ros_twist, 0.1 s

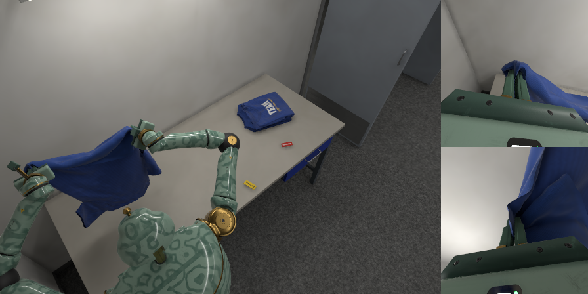R 569 -215 1436, 93 5 -36, -27 75 -61, 4. L 585 178 1484, 89 0 -45, 0 -100 0, 4. Base. Camera -331 39 2342, 49 -40 -77, -66 -76 -3

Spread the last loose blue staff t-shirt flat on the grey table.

right_twist: {linear: {x: 0.010, y: -0.011, z: 0.107}, angular: {x: -0.30, y: 0.07, z: 0.08}}
right_gripper: {position: 0.002}
left_twist: {linear: {x: -0.008, y: 0.015, z: -0.046}, angular: {x: 0.00, y: 0.08, z: -0.04}}
left_gripper: {position: 0.000}
cmd_vel: {linear: {x: 0.000, y: 0.000}, angular: {z: 0.00}}
